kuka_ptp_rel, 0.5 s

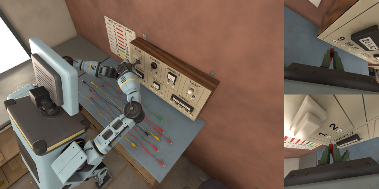R joints 126 10 -94 73 -113 51 -93, 695 52 274, 70 37 -61, 1 -86 -51, 12. L joints 113 29 -103 84 57 -35 87, 692 80 99, 66 -38 -65, -1 -87 50, 12. Torso joints 436. Base. Camera 107 -588 1099, 43 40 -81, 68 -73 0

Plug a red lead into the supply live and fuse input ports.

R: PTP_REL {A1 -0.38, A2 -1.73, A3 0.44, A4 -4.22, A5 1.60, A6 -0.68, A7 -3.10}
R: GRIP(0.5)
L: PTP_REL {A1 0.14, A2 -1.75, A3 0.20, A4 -3.49, A5 2.95, A6 0.66, A7 -3.01}
L: GRIP(0.4)
